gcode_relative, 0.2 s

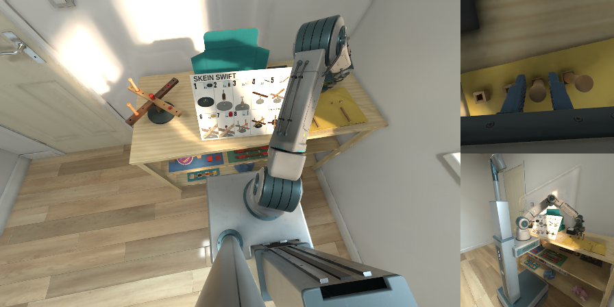R 592 -386 58, 37 -3 -93, -6 -100 1, 30. Base. Head -7 65. Camera -17 143 687, 41 -5 -91, -12 -99 0

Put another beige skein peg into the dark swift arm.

G91 G1 X0.1 Y0.1 Z0.3 A0.0 B0.0 C0.0 S0.0
